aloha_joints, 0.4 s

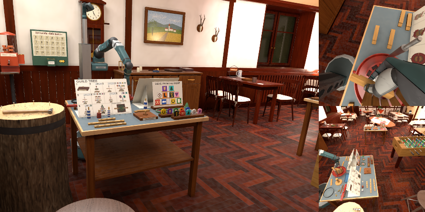R joints 75 61 72 66 -50, 173 -478 915, -61 49 -63, 67 -12 -74, 3, tips 15 33 124, 16 56 126, 7 45 63. Torso joints 724. Base. Camera -520 -2695 1311, 44 86 -25, 89 -44 5
[1.306, 1.060, 1.260, 1.156, -0.872, 0.03, 0.015, 0.033, 0.124, 0.016, 0.056, 0.126, 0.007, 0.045, 0.063, 0.724, 0.000, 0.000, 0.000]

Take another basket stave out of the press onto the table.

[1.237, 0.746, 1.844, 0.603, -0.687, 0.00, 0.017, 0.047, 0.120, 0.018, 0.042, 0.121, 0.007, 0.045, 0.063, 0.724, 0.000, 0.000, 0.000]
